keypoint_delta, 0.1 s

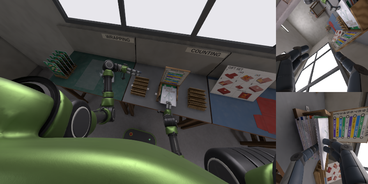R 275 803 305, 25 27 93, 7 -96 27, 2, tips 0 -10 146, 12 9 145, -12 9 146. L 7 566 469, 96 2 -29, 20 69 69, 70, tips 0 44 145, 12 -43 146, -12 -43 146. Base. Camera 1693, 0 88 47, 100 0 0

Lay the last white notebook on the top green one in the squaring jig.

R501509502499505498500497500t500498499i500503500m500503500 L500500500501503504500497498t500500500i500499501m500500500 B500500500
